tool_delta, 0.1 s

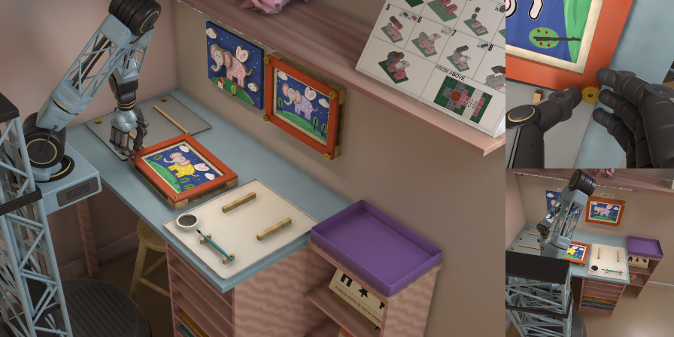R -447 1409 2113, 1 100 -1, -66 0 -75, 21, tips 0 -22 176, 30 16 177, 0 22 179, -30 16 177. Base. Camera 1482, 0 58 82, 100 0 0

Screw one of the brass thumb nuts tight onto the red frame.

R500500501501499508485t500506498i500501500m500491497r500501500 B500500500
